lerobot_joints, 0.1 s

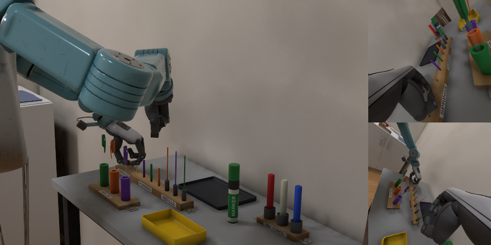R joints 42 65 -56 124 61 -47 7, 410 -195 996, 7 8 -99, 67 74 10, 4, tips 17 33 106, 18 61 108, 7 43 74. L joints 53 32 -84 69 74 -21 -15, 518 129 808, 7 -8 -99, -66 74 -11, 0, tips 17 -36 106, 19 -52 107, 6 -44 72. Torso joints 403. Base. Camera -284 -1341 1384, 54 80 -26, 83 -55 1
{"right_j1.pos": 41.6, "right_j2.pos": 64.6, "right_j3.pos": -55.7, "right_j4.pos": 123.8, "right_j5.pos": 60.6, "right_j6.pos": -46.6, "right_j7.pos": 7.1, "right_grip.pos": 4, "right_thumb_x.pos": 17.2, "right_thumb_y.pos": 33.1, "right_thumb_z.pos": 106.2, "right_index_x.pos": 18.0, "right_index_y.pos": 60.9, "right_index_z.pos": 107.8, "right_middle_x.pos": 6.6, "right_middle_y.pos": 43.4, "right_middle_z.pos": 74.3, "left_j1.pos": 52.8, "left_j2.pos": 31.9, "left_j3.pos": -84.4, "left_j4.pos": 69.0, "left_j5.pos": 73.6, "left_j6.pos": -20.6, "left_j7.pos": -15.3, "left_grip.pos": 0, "left_thumb_x.pos": 17.4, "left_thumb_y.pos": -36.1, "left_thumb_z.pos": 105.8, "left_index_x.pos": 19.1, "left_index_y.pos": -52.3, "left_index_z.pos": 107.5, "left_middle_x.pos": 6.4, "left_middle_y.pos": -43.6, "left_middle_z.pos": 72.5, "t1.pos": 403.0, "forward.pos": 0.0, "left.pos": 0.0, "turn_left.pos": 0.0}

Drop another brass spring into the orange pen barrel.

{"right_j1.pos": 41.6, "right_j2.pos": 64.6, "right_j3.pos": -55.7, "right_j4.pos": 123.8, "right_j5.pos": 60.6, "right_j6.pos": -46.5, "right_j7.pos": 7.1, "right_grip.pos": 4, "right_thumb_x.pos": 17.2, "right_thumb_y.pos": 32.7, "right_thumb_z.pos": 106.1, "right_index_x.pos": 18.2, "right_index_y.pos": 61.6, "right_index_z.pos": 107.7, "right_middle_x.pos": 6.0, "right_middle_y.pos": 43.5, "right_middle_z.pos": 74.2, "left_j1.pos": 52.8, "left_j2.pos": 31.9, "left_j3.pos": -84.4, "left_j4.pos": 69.0, "left_j5.pos": 73.6, "left_j6.pos": -20.7, "left_j7.pos": -15.3, "left_grip.pos": 0, "left_thumb_x.pos": 17.4, "left_thumb_y.pos": -38.1, "left_thumb_z.pos": 104.8, "left_index_x.pos": 19.1, "left_index_y.pos": -50.3, "left_index_z.pos": 106.5, "left_middle_x.pos": 6.4, "left_middle_y.pos": -43.6, "left_middle_z.pos": 71.5, "t1.pos": 403.0, "forward.pos": -0.1, "left.pos": 0.2, "turn_left.pos": 0.0}
